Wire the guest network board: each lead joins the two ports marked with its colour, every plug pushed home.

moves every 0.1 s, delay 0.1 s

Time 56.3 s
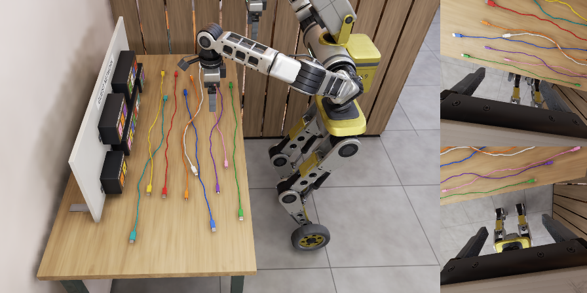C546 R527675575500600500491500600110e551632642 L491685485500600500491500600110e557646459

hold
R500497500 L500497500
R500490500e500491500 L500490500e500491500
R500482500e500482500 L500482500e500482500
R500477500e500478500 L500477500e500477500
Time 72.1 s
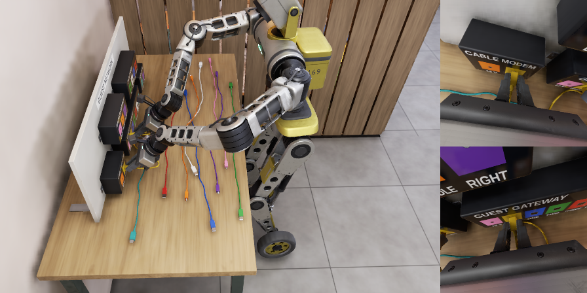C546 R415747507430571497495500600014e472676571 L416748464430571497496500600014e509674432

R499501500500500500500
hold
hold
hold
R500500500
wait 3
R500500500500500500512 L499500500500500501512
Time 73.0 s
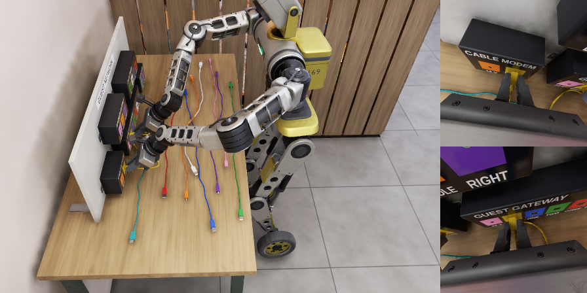C546 R415747507430571497495500600014e472676571 L416748464429571497496500600014e509674432

hold
hold
R499500500 L501501500500500500500
R498501500500500501500
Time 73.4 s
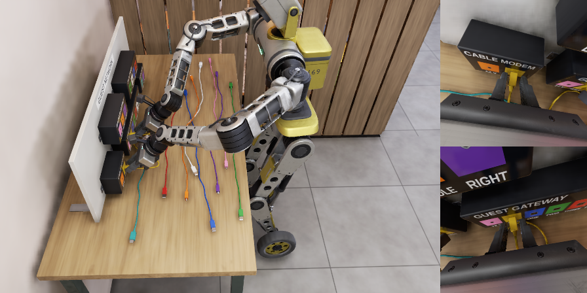C546 R415747507430571497496500600026e472676571 L416748464429570497496500600026e509675432

R500499500 L503498500
R504496501 L506495499
R511490501 L512490500
R518485500 L518485500
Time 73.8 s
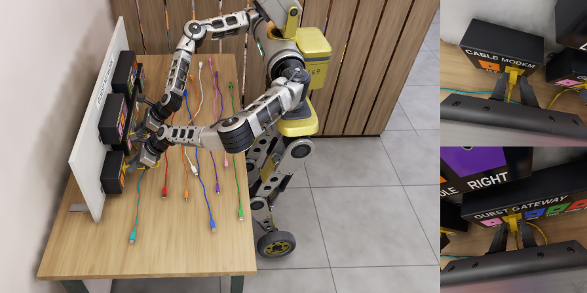C546 R416746507429571497495500600026e471674571 L418746464429571497496500600026e511674430

R520483503500502500500 L519483498500498500500
R516484508500506500500 L515485494500495500500
R512488513500510500500 L509487489500492500500
R509491517500512500503 L505490485500489500503
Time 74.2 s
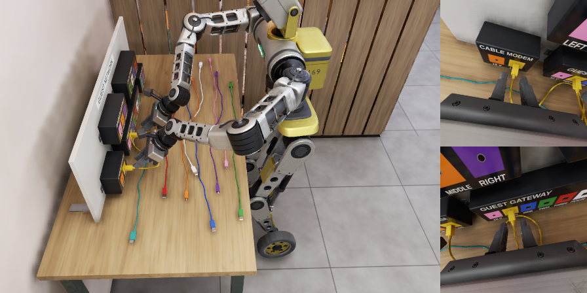C546 R424739510429570503503500600026e471668573 L426739462429570492489500599026e517671426

R506494521500515500500 L502493481500486500500
R503496525500517500500 L501496478500485500500
R503499527500518500500 L500499475500484500500
R502501528500519500500 L499500474500483500500
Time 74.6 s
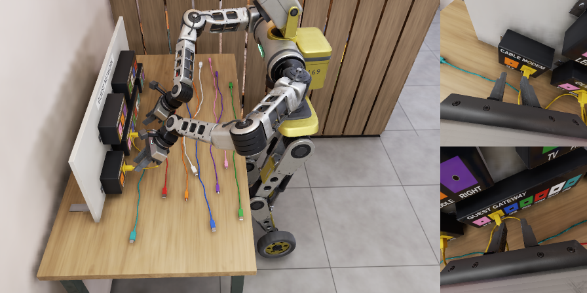C546 R426737519431570517524500597029e471667575 L427737454432570479471500596029e518671426

R502503529500519500500 L499501474500482500500
R502504529500519499500 L500503474500482499500
R502505529500519499500 L500504475500482499500e490499507
R502506529501519500500 L500505475500481500500
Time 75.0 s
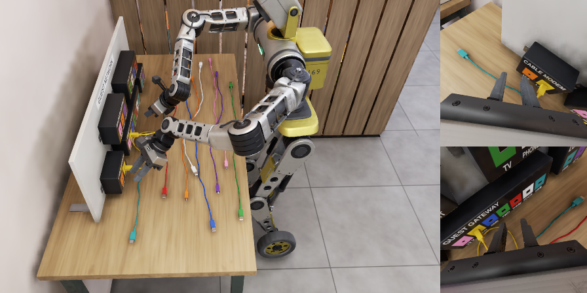C546 R427738533440571538553500585029e470669577 L427738441442571460443500582029e515671427

R503506528501519500500 L501505476500481500500
R504507527500520500500 L502506477500482500500
R504507527500520500500 L502507477499482500500
R505507527500519500500 L502508477499482500500
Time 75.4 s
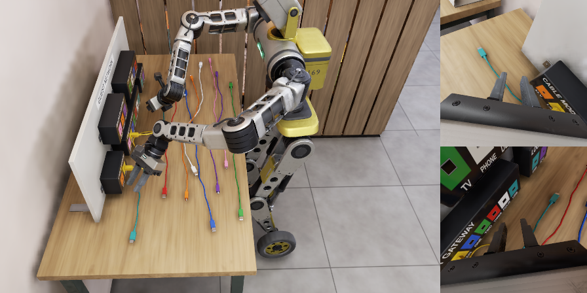C546 R428741544452571552573500568029e469672580 L427740432453571447425500566029e511673430

R505507527500519500500 L502507478500482500500
R506506527500519500500 L503506478501482500500
R506505526500519500500 L503505478500482500500
R507505525500519500500 L503506478500482500500
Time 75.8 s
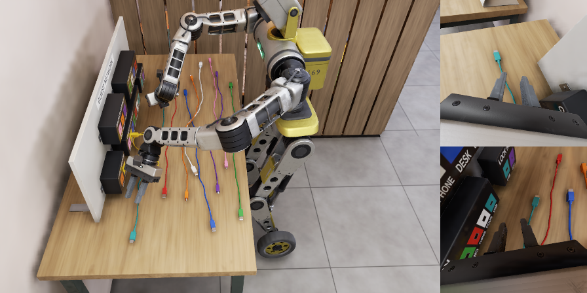C546 R430743556469571563590500544029e468675584 L428743422469571436410500543029e506676434

R507504524500518500500 L503505479500482500500
R507503524500518500500 L503504480500483500500
R506502522500517500500 L503503482500485500500
R505502519500515500500 L503503484500487500500
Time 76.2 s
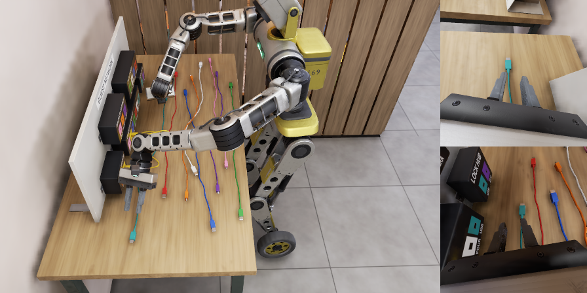C546 R433745566487571569598500518029e467677589 L430745413487571431402500518029e502679438

R505501516500512500500e499497507 L503502486500489500500
R504501513500510500500e499494503 L502501488500491500500
R502500508500506500500 L501501492500494500500
hold
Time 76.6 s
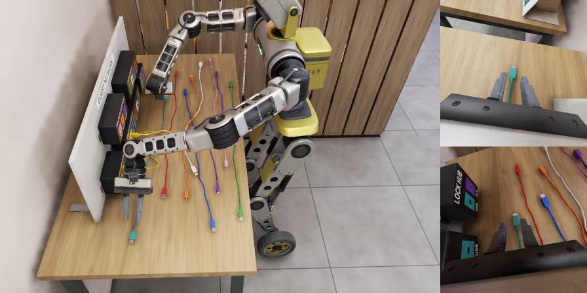C546 R435746573500571571600500500029e467676592 L431746407499571430400500502029e499681442

hold
R501501500 L500501500
R501507503500499500500 L499507496
R500514507500498500500 L498514492499501500500
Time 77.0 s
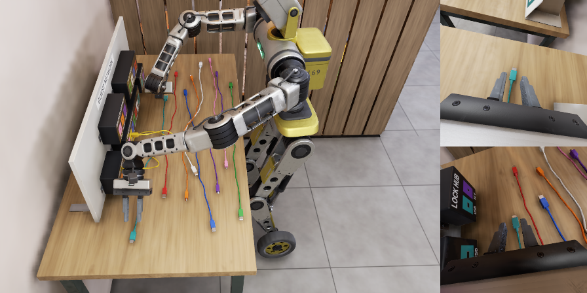C546 R435746573500571570600500500029e466677592 L431746407499571430400500501029e499682442

R500520510500498500500 L498519490500502500500
R501523510500498500500 L498522489500502500500
R500520508500498500500 L499520491
R500515505 L499516494
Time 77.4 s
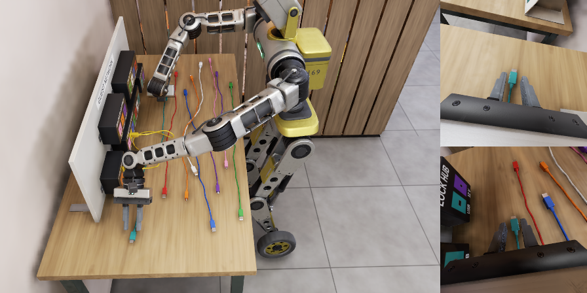C546 R436755577498571571600500503029e467681594 L430755403498571429400500503029e498688445

R499508503 L500508497
R500503501 L500503499
hold
R500500500500500500471 L500500500500501500471
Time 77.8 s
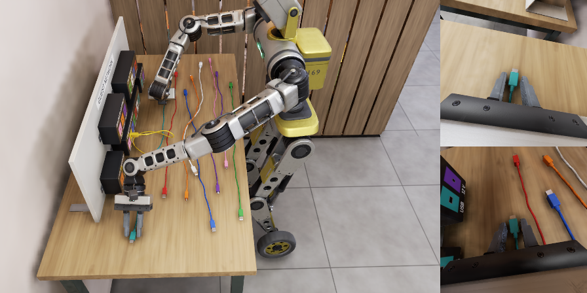C546 R435758578497571571600500504029e467682594 L430758401497571429400500504029e497690446

hold
L500499500500500500500
hold
R500499499
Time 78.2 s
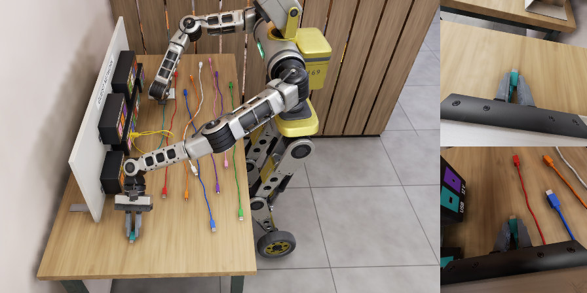C546 R435758578497571571600500504016e467682594 L430758401497571429400500504016e498689446

R500495499 L500496501
R500490499 L500490501
R501483498 L500482502
R500478497 L501477505
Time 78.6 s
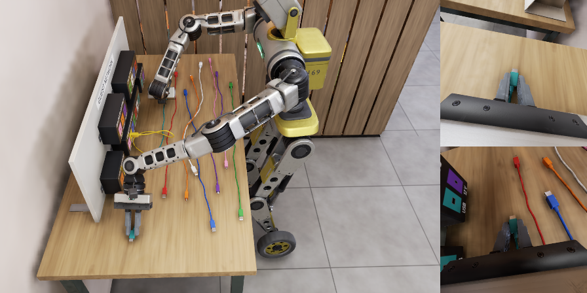C546 R435755578497571571600500504016e466680595 L430755402497571429400500504016e498687444

R499479498500497500500 L502476512500502500500
R499484501500493500500 L502479520500505500500
R498489503500490500500 L503482528500508500500
R496493505500488500500 L504484535500510500500
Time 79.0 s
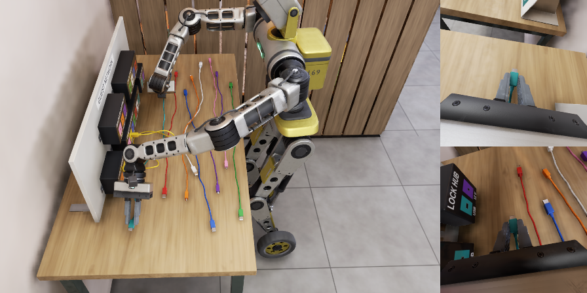C546 R435747577492571570599500511016e466674598 L431745409493571430400499510016e502679438

R496496506500486500500 L504487540500512499500
R496499507500484500500 L504490545500513499500
R496501508500483500500 L504491548500514500500
R496501508500482500500 L504492550500515500500
